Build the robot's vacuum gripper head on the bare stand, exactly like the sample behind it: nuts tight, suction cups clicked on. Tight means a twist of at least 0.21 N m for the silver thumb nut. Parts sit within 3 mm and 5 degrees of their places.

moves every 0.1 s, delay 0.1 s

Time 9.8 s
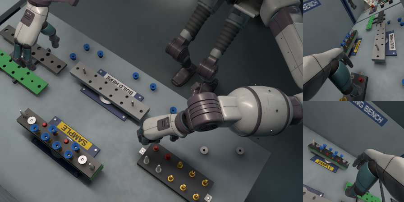C563 R414698395500600500439500421081t522507653i530608655m506608654e413708510 L507734339500600499600500509049t522491653i521398655m508445593e638711363

R461532522500499500500t500503500m500495500 Lt500490500i501511500
R462533522t500504500i500496500m500495500 Lt500490500i501512500
R462533522500499500500t500504500i500496500 Lt500490500i501512500
R461534522t499500500i500500499m500499500 Lt500490500i500506500
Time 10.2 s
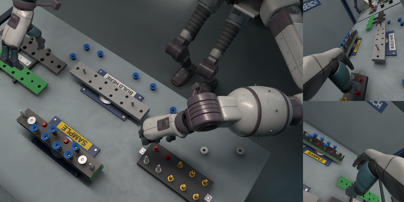C563 R398712405500600500439500420078t522509654i530608655m506606655e410716524 L507734339500600499600500509031t521479653i522411655m508445593e638712363

R461533522t500506500i500496500m500497500 Lt500490500i500505500
R461533522500499500500t500500499i500499500m500499500 Lt500500499i500504499
R461533522t500502500i500497500m500499500 Lt500496498i501509498m500500498
R462533521t500498500i500501500m500501500 Lt500499500i500501500m501500500
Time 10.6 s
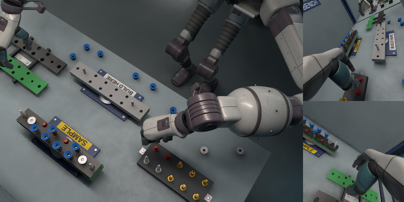C563 R381726414500600500440500420070t521513653i530604655m506603655e409723536 L507734339500600500600500509016t522468653i523418655m508445593e638712363

R464531520500500500500 Lt500497501m500500501
R467528518i500501500 Lt500498501
R476521513 Li500501500
R485514509 Lt500498500i500499500
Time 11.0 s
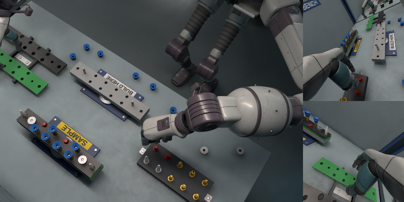C563 R366739422500600500441500419072t521512653i530605655m506604655e410728545 L507734339500600500600500509014t522467653i523420655m508445593e638712363

R493505504
hold
R501500500500499500500
hold
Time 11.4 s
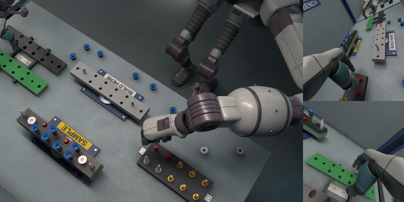C563 R362742424500600500441500419072t521512653i530604655m506604655e410729547 L507734339500600500600500509013t522465653i523419655m508445593e638712363

R500500500500500500500
hold
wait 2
R501501496
R503504492
